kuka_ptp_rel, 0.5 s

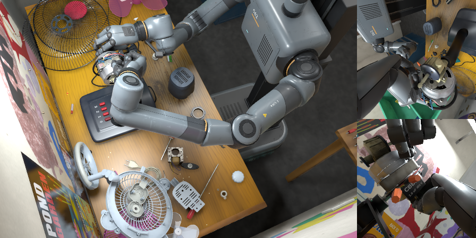R joints 33 12 -24 110 -27 -54 30, 677 -88 394, 84 -8 -54, 54 18 82, 0, tips 15 43 123, 24 48 124, 6 47 121, -14 43 56. L joints 84 44 -56 56 -43 89 11, 624 -5 439, 38 -85 -38, 88 20 43, 0, tips 17 -35 107, 24 -53 109, 6 -44 69, -13 -40 61. Torso joints 595. Base. Camera 676 587 1384, -16 -35 -93, -94 33 4

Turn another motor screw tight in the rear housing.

R: GRIP(0.2)
L: PTP_REL {A1 -2.01, A2 4.91, A3 1.49, A4 9.84, A5 -6.15, A6 -7.75, A7 -5.13}
L: SET_middle({middle_x 0.0, middle_y -0.1, middle_z -4.7})
L: SET_ring({ring_x -0.1, ring_y -1.1, ring_z -3.7})
